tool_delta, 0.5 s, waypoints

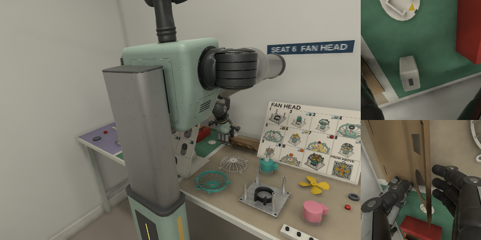R 211 585 1102, 27 92 29, -63 39 -67, 35, tips 0 -27 145, 23 26 146, 0 26 146, -23 26 147. L 180 632 1279, -13 97 18, -52 -22 83, 126, tips 0 102 125, 23 -101 129, 0 -103 129, -23 -102 129. Base. Camera 655, -4 37 93, 99 12 0

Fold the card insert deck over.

R503513510500500499520t500490500i500510500m500510500r500510500 L503499480496498508500t500501500i500499498m500500499r500499499 B500500500
